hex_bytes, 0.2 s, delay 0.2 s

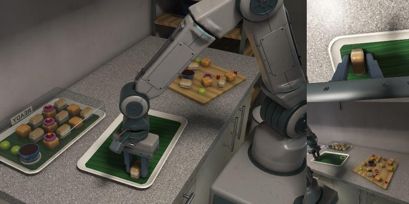R -45 657 697, 0 100 1, -92 0 39, 34. Camera 682, 0 53 85, 100 0 0

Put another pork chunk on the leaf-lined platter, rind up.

8047FF783800800800B0D
